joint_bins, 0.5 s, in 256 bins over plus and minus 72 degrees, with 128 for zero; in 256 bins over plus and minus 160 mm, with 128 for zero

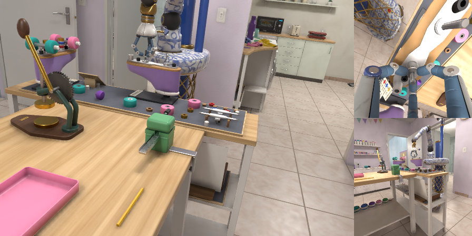R joints -42 20 -44 121 20 45 -20, 441 26 987, 3 0 -100, 100 9 3, 20, tips 0 -19 132, 16 8 132, -15 9 132. Torso joints 570. Base. Camera 1644 563 1246, -88 -26 -39, -32 94 10

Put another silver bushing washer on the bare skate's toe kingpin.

130 131 130 129 131 125 125 10 128 128 128 128 128 128 128 128 128 128 128 128 128
